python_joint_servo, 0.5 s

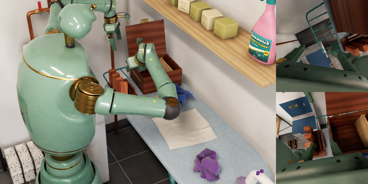R joints 85 25 -66 119 -118 83 -26, 403 57 1022, -1 67 -75, 100 2 1, 49. L joints 130 75 -103 125 136 -106 50, 418 310 1031, 14 -11 -98, -57 -82 0, 110. Torso joints 263. Base. Camera -237 -1411 2016, 33 74 -58, 91 -42 -1
right.servo_j([1.483, 0.436, -1.148, 2.070, -2.057, 1.449, -0.452])
right.gripper.move(0.049)
left.servo_j([2.275, 1.302, -1.806, 2.188, 2.378, -1.858, 0.866])
left.gripper.move(0.110)
torso.move(0.263)
base.move(0.000, 0.000, 0.000)

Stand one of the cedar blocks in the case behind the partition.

right.servo_j([1.443, 0.491, -1.154, 2.300, -2.126, 1.454, -0.296])
left.servo_j([2.275, 1.302, -1.807, 2.188, 2.377, -1.858, 0.867])
